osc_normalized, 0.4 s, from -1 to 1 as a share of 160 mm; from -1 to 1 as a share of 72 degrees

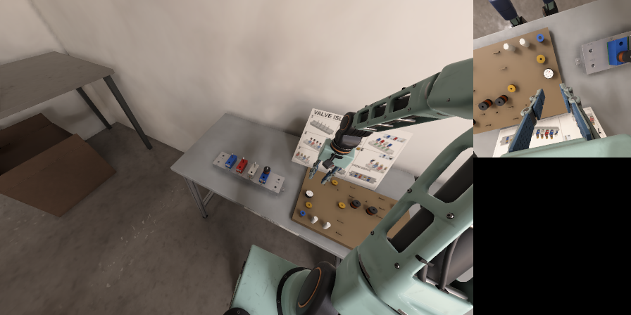R 469 -6 123, 0 0 -100, 9 100 0, 40. Base. Head 24 50. Camera -10 166 694, 59 26 -77, 40 -92 0

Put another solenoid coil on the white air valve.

[0.013, -0.582, -0.018, 0.000, 0.000, 0.000, 0.43, 0.000, 0.000, 0.000, 0.000, 0.000]
